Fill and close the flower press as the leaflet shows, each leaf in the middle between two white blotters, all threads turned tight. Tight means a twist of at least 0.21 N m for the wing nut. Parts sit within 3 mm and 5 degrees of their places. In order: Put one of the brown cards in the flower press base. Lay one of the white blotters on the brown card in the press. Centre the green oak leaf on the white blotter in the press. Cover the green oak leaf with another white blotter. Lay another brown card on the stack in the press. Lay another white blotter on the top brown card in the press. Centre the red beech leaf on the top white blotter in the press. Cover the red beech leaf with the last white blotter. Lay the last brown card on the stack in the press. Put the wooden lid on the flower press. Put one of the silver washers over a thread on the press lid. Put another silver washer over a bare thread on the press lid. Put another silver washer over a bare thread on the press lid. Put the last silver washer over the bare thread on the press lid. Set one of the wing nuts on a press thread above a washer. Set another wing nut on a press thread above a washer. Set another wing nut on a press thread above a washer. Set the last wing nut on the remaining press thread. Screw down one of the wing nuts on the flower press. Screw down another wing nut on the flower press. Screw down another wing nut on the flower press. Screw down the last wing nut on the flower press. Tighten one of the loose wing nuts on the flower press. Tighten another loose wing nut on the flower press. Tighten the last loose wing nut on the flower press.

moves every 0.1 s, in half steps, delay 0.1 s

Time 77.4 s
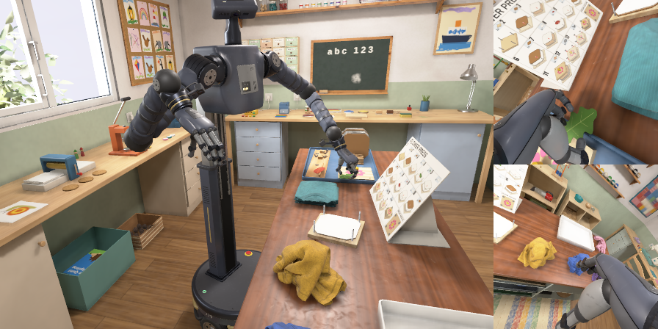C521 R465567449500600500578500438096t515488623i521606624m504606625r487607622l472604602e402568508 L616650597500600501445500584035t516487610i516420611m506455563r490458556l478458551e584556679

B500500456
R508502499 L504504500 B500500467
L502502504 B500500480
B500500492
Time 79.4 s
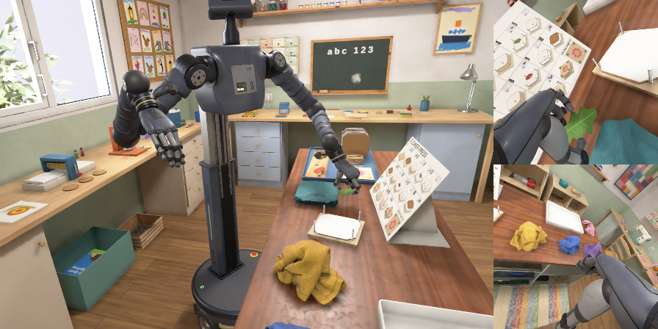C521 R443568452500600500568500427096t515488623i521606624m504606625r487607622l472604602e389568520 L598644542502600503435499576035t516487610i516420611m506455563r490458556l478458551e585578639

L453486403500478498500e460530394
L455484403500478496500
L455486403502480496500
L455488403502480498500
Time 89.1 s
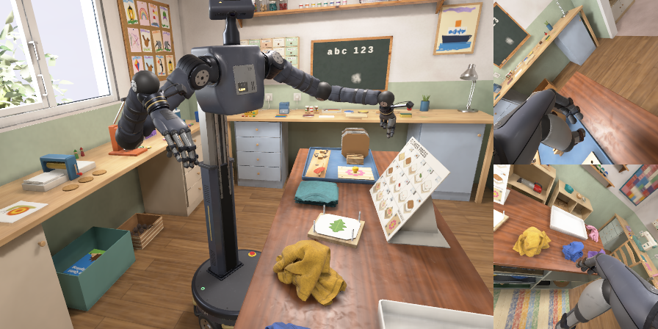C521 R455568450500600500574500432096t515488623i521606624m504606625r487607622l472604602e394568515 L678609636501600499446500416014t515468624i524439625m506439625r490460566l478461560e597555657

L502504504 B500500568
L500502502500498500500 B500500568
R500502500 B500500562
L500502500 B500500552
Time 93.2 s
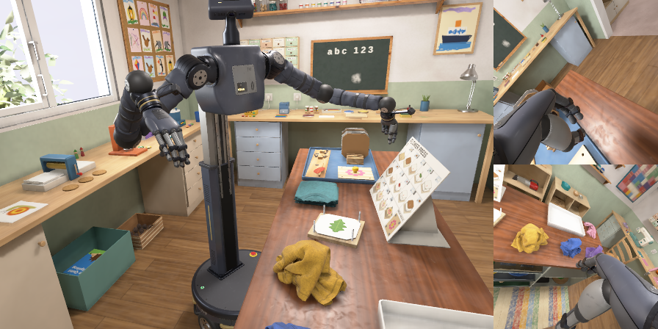C521 R445568452500600500569500428096t515488623i521606624m504606625r487607622l472604602e391568518 L678614622500600500441500419014t515468624i524439625m506439625r490460566l478461560e598557652

R508502501 L503504506
hold
R502500502
hold
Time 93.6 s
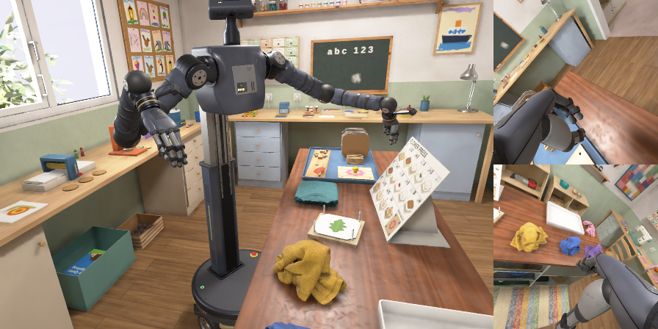C521 R445567452500600500568500427096t515488623i521606624m504606625r487607622l472604602e390568519 L678614621500600500440500420014t515468624i524439625m506439625r490460566l478461560e599557650

hold
hold
hold
hold
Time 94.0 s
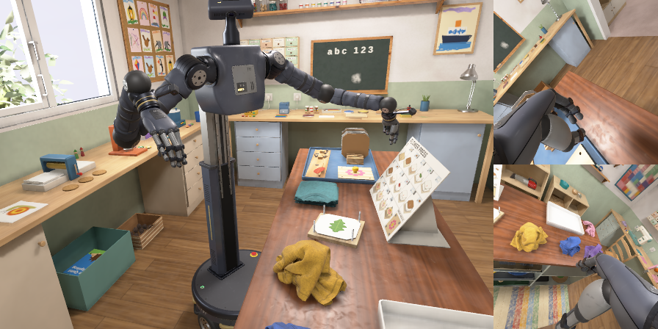C521 R445568452500600500568500427096t515488623i521606624m504606625r487607622l472604602e390568519 L678614621500600500440500420014t515468624i524439625m506439625r490460566l478461560e599557650

L486506483500508500500
L468510461500518500500
L452512439500528500500
L441514426500534500500
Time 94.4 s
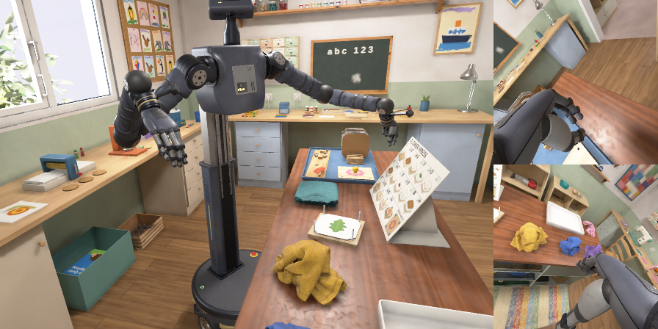C521 R445567452500600500568500427096t515488623i521606624m504606625r487607622l472604602e390568519 L674615616500600500433500425014t515468624i524439625m506439625r490460566l478461560e598558652

L435516421500536500500
L435518421500536502500
L436518419500536502500e494510497
L436518419500536502500
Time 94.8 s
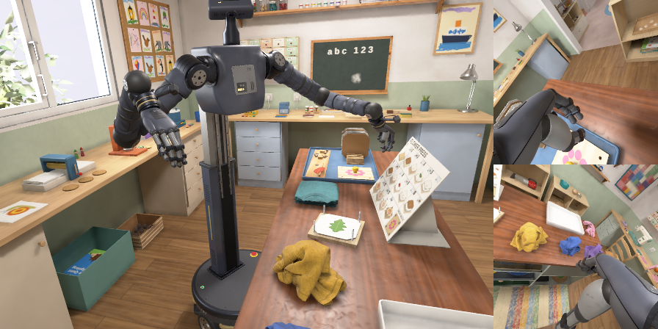C521 R445568452500600500568500427096t515488623i521606624m504606625r487607622l472604602e390568519 L660618599500600500416500446014t515468624i524439625m506439625r490460566l478461560e595561653

L436516419500538500500
L436516419498538500500
L436516419498536502500
L436516419500536502500
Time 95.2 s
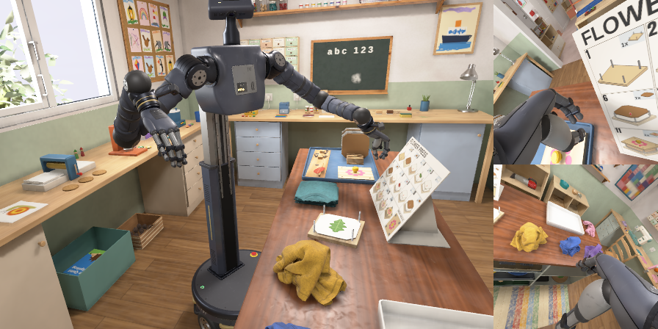C521 R445568452500600500568500427096t515488623i521606624m504606625r487607622l472604602e390568519 L645621581500600500404500471014t515468624i524439625m506439625r490460566l478461560e594565651

L436516419500536500500e497516472
L435516421500536500500e497514470
L437516422500536500500e495516467
L436516419498538502500
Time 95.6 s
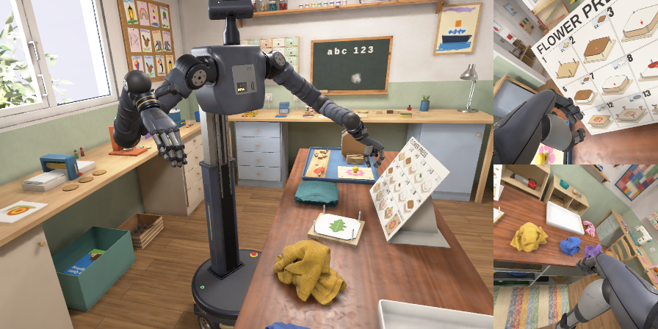C521 R445567452500600500568500427096t515488623i521606624m504606625r487607622l472604602e390568519 L631623564500600501400500497014t515468624i524439625m506439625r490460566l478461560e593569644

L436516419498538502500
L436516419500536500500
L437516422500536500500
L435516421500536500500e495512453
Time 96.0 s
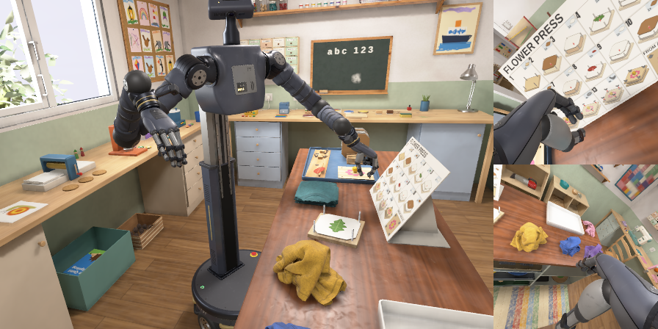C521 R445567452500600500568500427096t515488623i521606624m504606625r487607622l472604602e390568519 L617626547500600500403500524014t515468624i524439625m506439625r490460566l478461560e591573635

L436514419498536500500e495510451
L436516419498536500500e491510449
L437516422500536500500
L435516421500536502500
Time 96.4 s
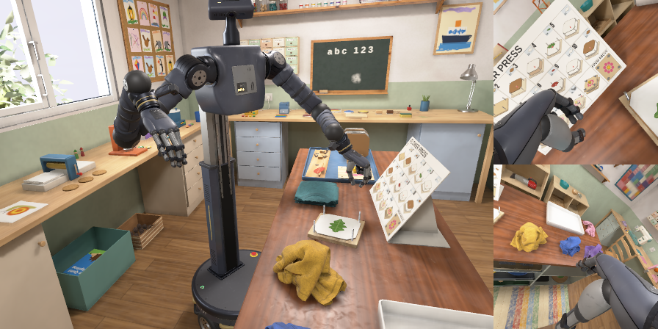C521 R445567452500600500568500427096t515488623i521606624m504606625r487607622l472604602e390568519 L603629529500600500413500550014t515468624i524439625m506439625r490460566l478461560e589576624

L436516419500536502500
L435516421498538500500
L437514422498538500500e486496440
L437518424500536500500e484494438
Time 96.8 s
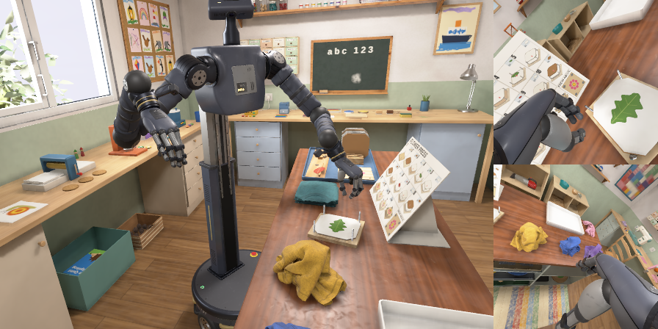C521 R445568452500600500568500427096t515488623i521606624m504606625r487607622l472604602e390568519 L589632512500600500430500571014t515468624i524439625m506439625r490460566l478461560e585578612

L446528432500530500500e477498444
L457542448498524502500e474502455
L471552465498516502500e475506469
L484558480498510500500e476508478
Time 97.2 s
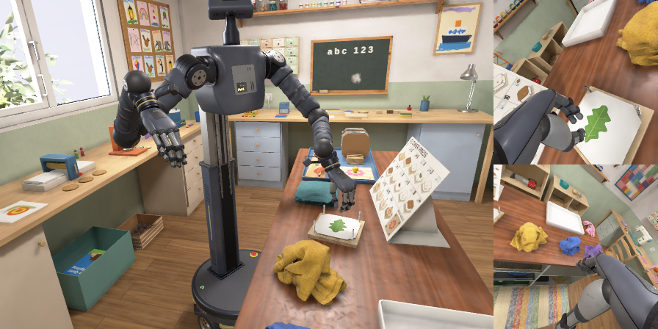C521 R445568452500600500568500427096t515488623i521606624m504606625r487607622l472604602e390568519 L578639499500600501447499585014t515468624i524439625m506439625r490460566l478461560e580578599

L495554491e481510488
L500542498
L504524502
L504510500
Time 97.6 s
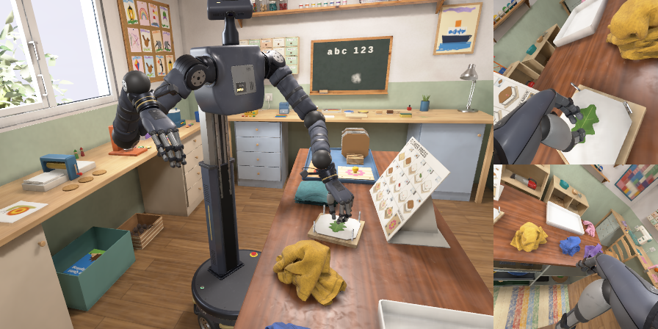C521 R444568452500600500568500427096t515488623i521606624m504606625r487607622l472604602e390568519 L576648497500600500449500586014t515468624i524439625m506439625r490460566l478461560e575580596

L506504501
hold
hold
hold
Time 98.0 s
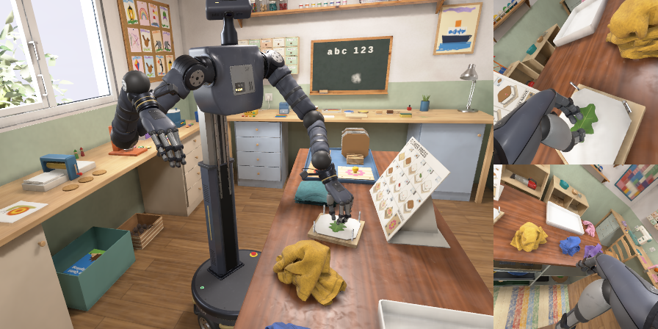C521 R444568452500600500568500427096t515488623i521606624m504606625r487607622l472604602e390567519 L576648497500600500449500586014t515468624i524439625m506439625r490460566l478461560e575580596

hold
L508506501
hold
hold
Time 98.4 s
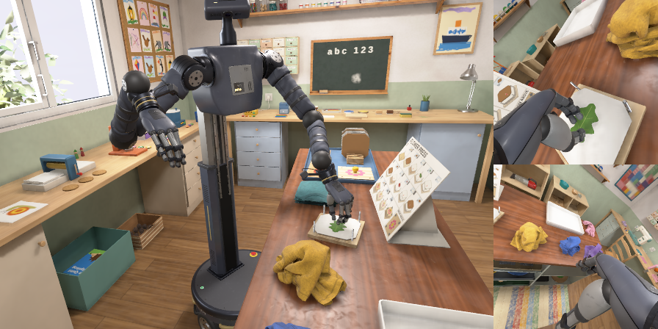C521 R444568452500600500568500427096t515488623i521606624m504606625r487607622l472604602e390567518 L576648497500600500449500586014t515468624i524439625m506439625r490460566l478461560e575580596

hold
L506510499
L506516499
L504518498
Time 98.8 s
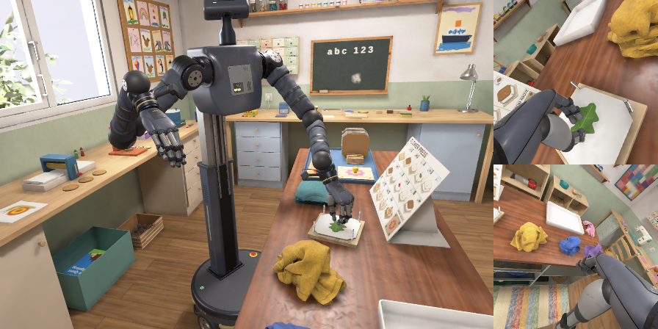C521 R444568452500600500568500427096t515488623i521606624m504606625r487607622l472604602e390567518 L577649497500600500449500586014t515468624i524439625m506439625r490460566l478461560e576580596

L502516500
hold
hold
Lt500500501
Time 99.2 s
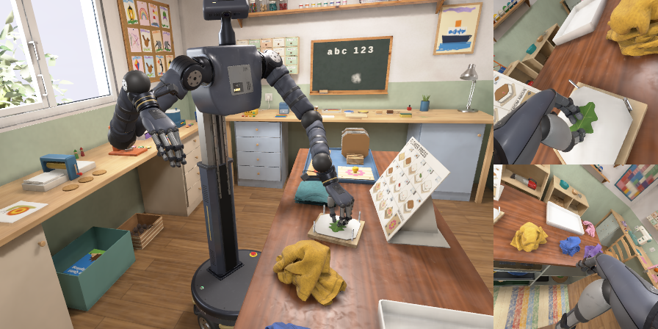C521 R444567452500600500568500427096t515488623i521606624m504606625r487607622l472604602e390567518 L577651497500600500449501586014t515468624i524439625m506439625r490460566l478461560e575580596

L500508498
Lt500500501
L500510500
L500510500
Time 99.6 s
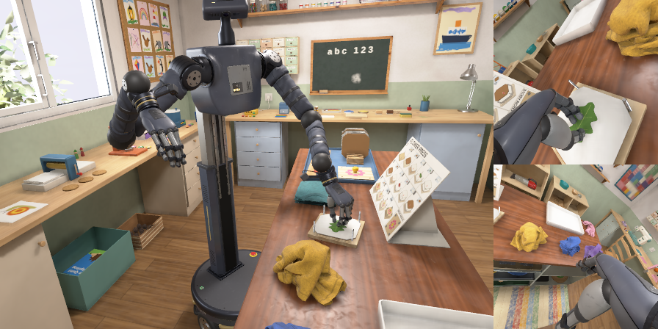C521 R444568452500600500568500427096t515488623i521606624m504606625r487607622l472604602e390567518 L576651497500600500449500586014t514467625i524439625m506439625r490460566l478461560e575580596

L498510500
Lt502501500
hold
hold
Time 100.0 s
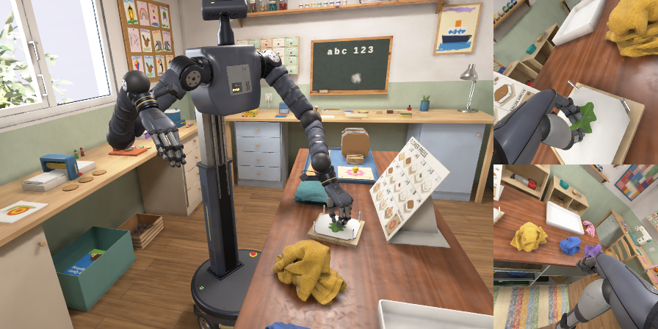C521 R444568452500600500568500427096t515488623i521606624m504606625r487607622l472604602e390567517 L576651497500600500449500586013t514467624i524439625m506439625r490460566l478461560e575580596

Lt503502500
hold
hold
Lt501502501
Lt501502501
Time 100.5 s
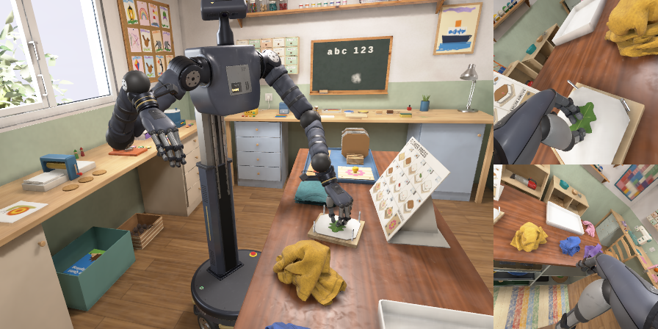C521 R444568452500600500568500427096t515488623i521606624m504606625r487607622l472604602e390566517 L576651497500600500449501586014t516467624i524439625m506439625r490460566l478461560e575580596

L502504498
L502496498
L502478498t500502500
L502458500t499500500
L511442511500496500500t499499499
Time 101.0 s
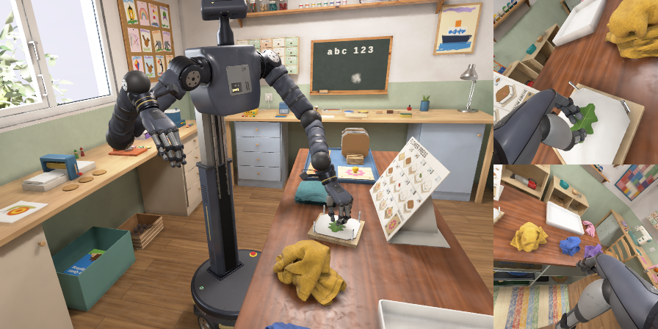C521 R444568452500600500568500427096t515488623i521606624m504606625r487607622l472604602e390566517 L576648497500600500449500586015t517469625i524439625m506439625r490460566l478461560e576580596

L526430527502488500500e528486521
L545440549502478502500t499499500e531490535
L562466568500470502500e525498551
L570486581500464502500e518502558
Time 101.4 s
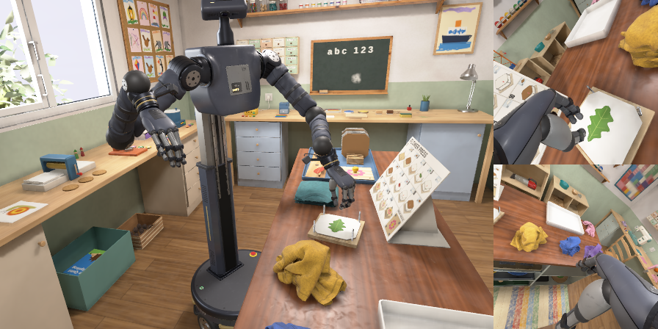C521 R444568452500600500568500427096t515488623i521606624m504606625r487607622l472604602e390566517 L580634502500600500442500581014t516468624i524439625m506439625r490460566l478461560e582577603

L574488584502460500500e515500556
L574486584502460500500e513500554
L572486583502462500500e513498552
L570488583502462500500e513494552
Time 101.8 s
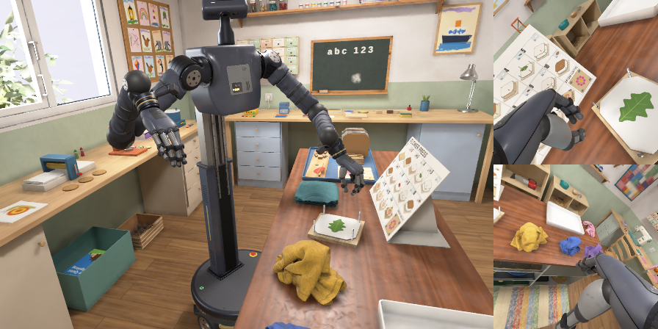C521 R445567452500600500569500427096t515488623i521606624m504606625r487607622l472604602e390566517 L595630520500600499421500562014t515468625i524439625m506439625r490460566l478461560e587577618

L570486583500462500500e511490549
L568484583500462500500e511488547
L566482581502462500500e512486545
L562482580502462500500e512482543
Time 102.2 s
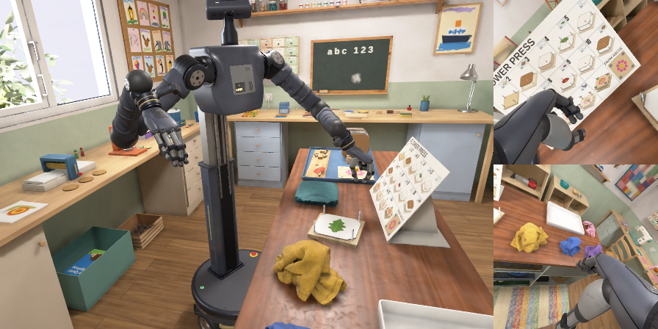C521 R446567452500600500569500427096t515488623i521606624m504606625r487607622l472604602e390567518 L611626539500600499407500537014t515468625i524439625m506439625r490460566l478461560e590574630

L560480580502462500500
L562480580502462498500
L568482583500462498500
L574486586500460500500
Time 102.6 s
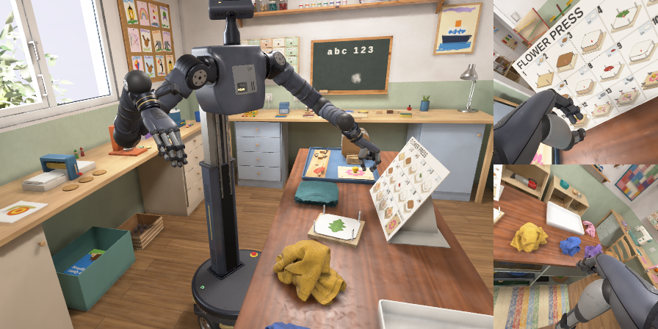C521 R444568452500600500568500427096t515488623i521606624m504606625r487607622l472604602e390568519 L625622556500600500400500509014t515468625i524439625m506439625r490460566l478461560e592571640

L578486586500460502500e512472537
L578488586502462502500e513470533
L576486586502462500500e511472529
L572486583500462500500e510474525
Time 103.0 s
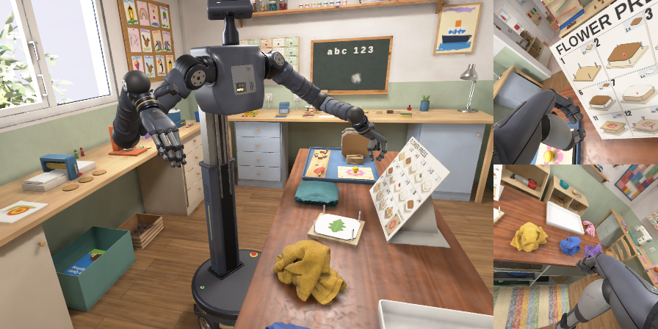C521 R444567452500600500568500427096t515488623i521606624m504606625r487607622l472604602e390568519 L640618575500600499402499480014t515468625i524439625m506439625r490460566l478461560e594565648

L568484583500462500500
L566482583502462500500
L570482583502460498500
L574484584500460498500
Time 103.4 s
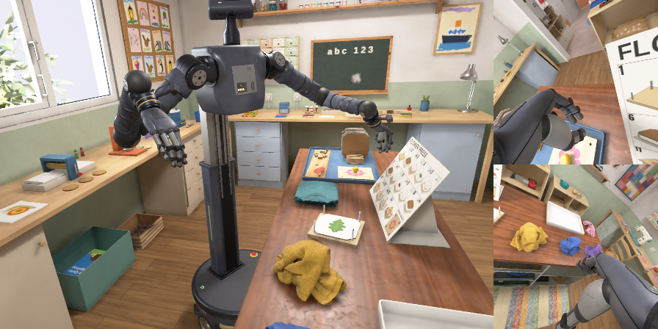C521 R445568452500600500568500427096t515488623i521606624m504606625r487607622l472604602e390568519 L655614593499600499411499454014t515468625i524439625m506439625r490460566l478461560e596561653

L574486586500462500500
L568486581500464500500
L559486572500468500500e515480491
L547488557502474500500e513482489
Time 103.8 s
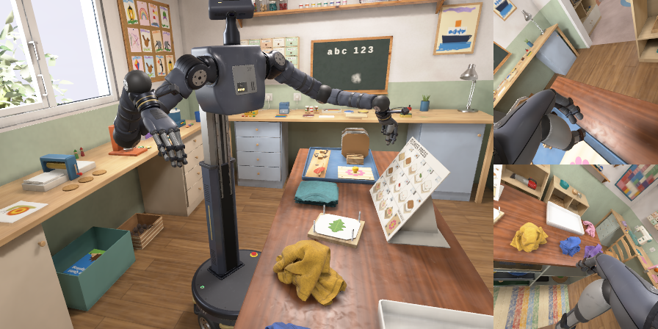C521 R445567452500600500568500427096t515488623i521606624m504606625r487607622l472604602e390568519 L671610610500600499428499430014t515468625i524439625m506439625r490460566l478461560e598557653

L534492542502480498500
L520498524500488498500
hold
L504502502
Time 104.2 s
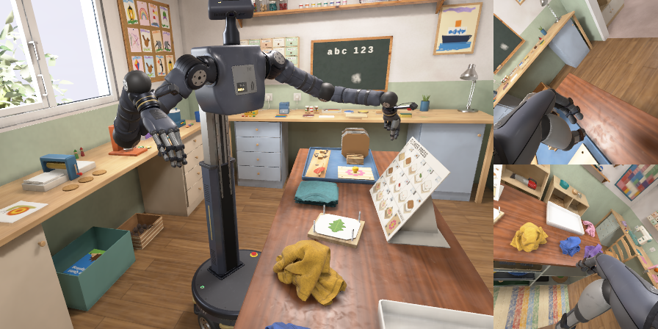C521 R445568452500600500568500427096t515488623i521606624m504606625r487607622l472604602e390568519 L678608620500600499440499420014t515468625i524439625m506439625r490460566l478461560e600555651

hold
hold
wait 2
L498502500
L496502500
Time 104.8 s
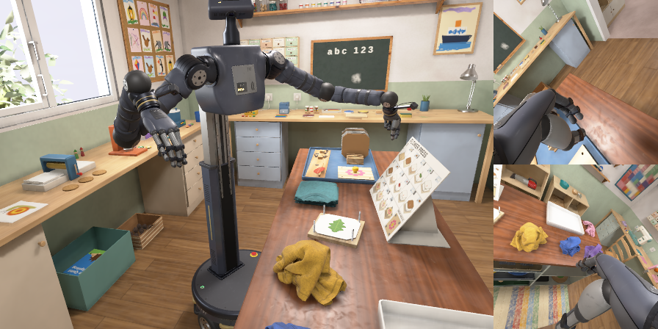C521 R445568452500600500568500427096t515488623i521606624m504606625r487607622l472604602e390568519 L678608620500600499440500420014t515468625i524439625m506439625r490460566l478461560e600555651

hold
hold
hold
B500500503
B500500513
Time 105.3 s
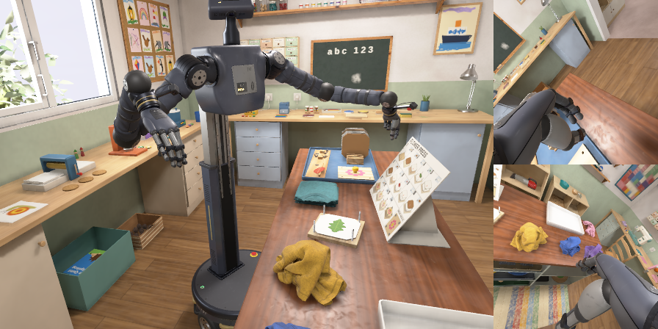C521 R445567452500600500568500427096t515488623i521606624m504606625r487607622l472604602e390568519 L678608620500600499440500420014t515468625i524439625m506439625r490460566l478461560e600555652

B500500529
R504502500 L502504504 B500500546
R506500503 B500500558
R506500503 L501504506 B500500566
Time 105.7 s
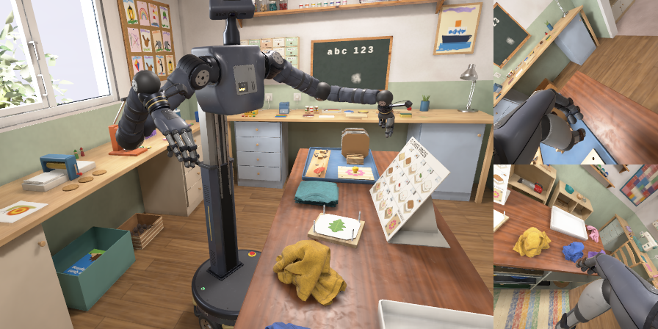C521 R456568450500600500574500433096t515488623i521606624m504606625r487607622l472604602e397568513 L676607635500600499446500416014t515468625i524439625m506439625r490460566l478461560e596555661

B500500568
B500500566
B500500559
B500500548
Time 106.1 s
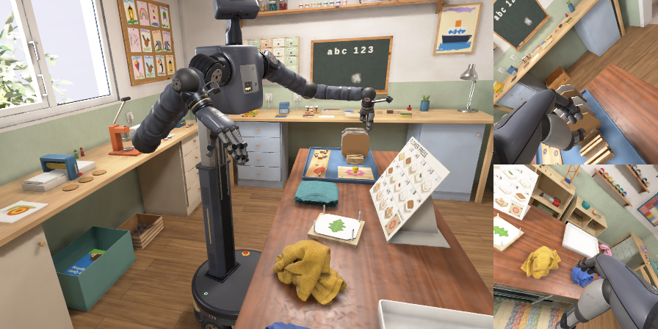C521 R487567449500600500586500448096t515488623i521606624m504606625r487607622l472604602e416568498 L665608674500600499464499407014t515468625i524439625m506439625r490460566l478461560e581555683

L502502498 B500500533
R498502500 B500500515
R496502498 L503502494
hold
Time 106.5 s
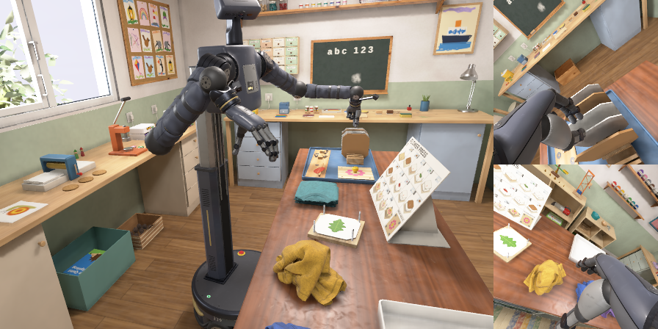C521 R503567451500600500591500458096t515488623i521606624m504606625r487607622l472604602e427568492 L656608694501600499474499404014t515468625i524439625m506439625r490460566l478461560e572555694

hold
hold
hold
hold
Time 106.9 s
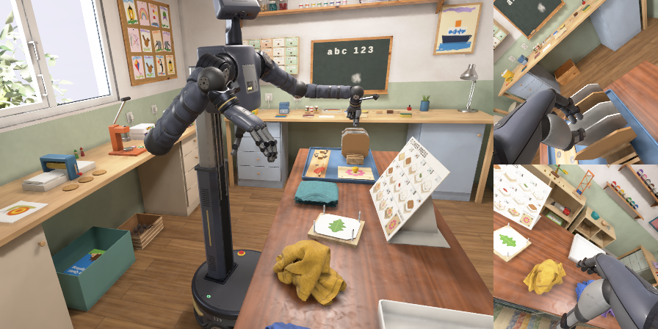C521 R502568450500600500591500457096t515488623i521606624m504606625r487607622l472604602e426568493 L657607692501600499473500404014t515468625i524439625m506439625r490460566l478461560e573555693

hold
hold
hold
L504518498
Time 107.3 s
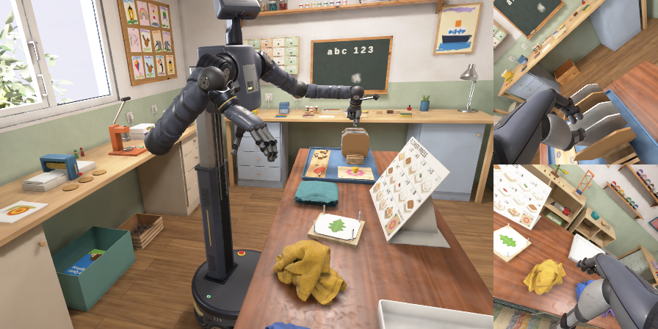C521 R502567451500600500590500457096t515488623i521606624m504606625r487607622l472604602e426568493 L657608692501600499473499404014t515468625i524439625m506439625r490460566l478461560e573555693

L506534499502500502500
L504538498
L504530498
L502518500
